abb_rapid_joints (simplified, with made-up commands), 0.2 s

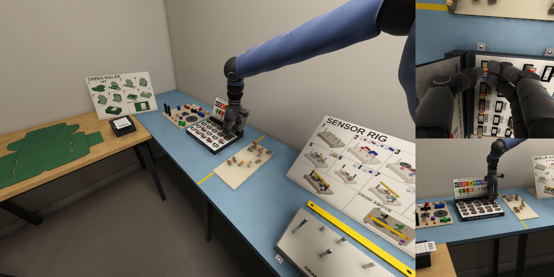R joints 121 12 -128 93 -60 27 28, 821 -22 60, 3 -4 -100, -77 64 -5, 2, tips 0 -12 176, 15 13 177, -15 12 178. Torso joints 533. Camera 142 11 541, 77 13 -62, 16 -99 0
MoveAbsJ [121.5,12.1,-127.7,93.2,-60.5,26.6,27.6], v10, fine, tool0;
g_MoveTo 2.4;
Set_thumb [0.0,-12.2,175.8];
Set_index [15.2,12.9,177.4];
Set_middle [-15.2,12.4,177.7];
Set_torso [533.0];

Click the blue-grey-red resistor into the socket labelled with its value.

MoveAbsJ [120.6,12.1,-127.9,93.2,-60.2,25.8,27.7], v40, fine, tool0;
g_MoveTo 0.0;
Set_thumb [0.0,9.5,164.8];
Set_index [15.2,-4.7,169.7];
Set_middle [-15.2,-6.4,169.7];
